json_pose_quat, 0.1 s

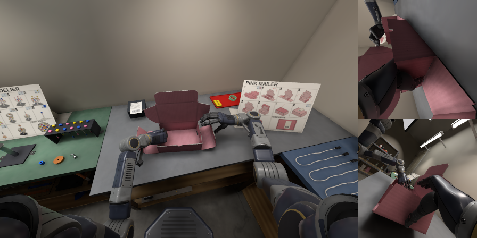R 524 -165 908, -3 76 -64, -3 64 76, 96, tips 15 -19 120, 21 101 126, 4 104 125, -12 106 122, -28 103 103. L 527 107 823, 74 6 -67, -6 100 3, 0, tips 14 -42 123, 19 -55 125, 4 -53 125, -13 -51 121, -27 -51 109. Base. Head 0 47. Camera 112 -2 1424, 68 0 -73, 0 -100 0
{"right": {"position": [0.524, -0.165, 0.908], "rotation": [0.009, 0.019, -0.907, -0.421], "gripper": 0.096, "thumb": [0.015, -0.019, 0.120], "index": [0.021, 0.101, 0.126], "middle": [0.004, 0.104, 0.125], "ring": [-0.012, 0.106, 0.122], "little": [-0.028, 0.103, 0.103]}, "left": {"position": [0.527, 0.107, 0.823], "rotation": [0.403, -0.022, 0.915, 0.026], "gripper": 0.000, "thumb": [0.014, -0.042, 0.123], "index": [0.019, -0.055, 0.125], "middle": [0.004, -0.053, 0.125], "ring": [-0.013, -0.051, 0.121], "little": [-0.027, -0.051, 0.109]}, "base": [0.000, 0.000, 0.000], "head": [0.000, 0.820]}

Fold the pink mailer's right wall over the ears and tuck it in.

{"right": {"position": [0.525, -0.144, 0.929], "rotation": [0.009, 0.019, -0.893, -0.449], "gripper": 0.093, "thumb": [0.015, -0.013, 0.122], "index": [0.021, 0.106, 0.124], "middle": [0.004, 0.107, 0.125], "little": [-0.028, 0.104, 0.102]}, "left": {"position": [0.525, 0.107, 0.814], "rotation": [0.406, -0.020, 0.913, 0.025], "thumb": [0.020, -0.077, 0.104], "index": [0.020, -0.034, 0.115], "middle": [0.005, -0.043, 0.120], "ring": [-0.012, -0.048, 0.120], "little": [-0.027, -0.050, 0.108]}, "head": [-0.002, 0.820]}
